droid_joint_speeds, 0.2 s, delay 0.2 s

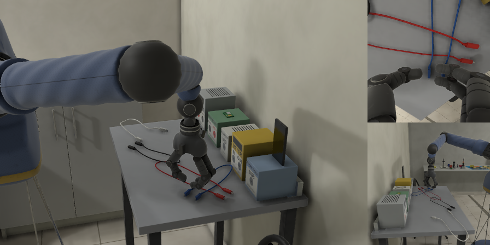R joints 119 55 -126 126 -71 6 -148, 602 -333 34, 0 0 -100, 59 -81 0, 26, tips 0 -25 158, 15 23 160, -15 24 160. Torso joints 574. Camera 181 -1455 778, 31 86 -41, 94 -34 0

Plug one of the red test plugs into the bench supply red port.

[0.02, -0.26, -0.16, 0.04, -0.07, -0.18, 0.09, 0.89, 0.000, 0.039, -0.017, 0.000, -0.029, -0.011, 0.000, -0.026, -0.010, -0.004]
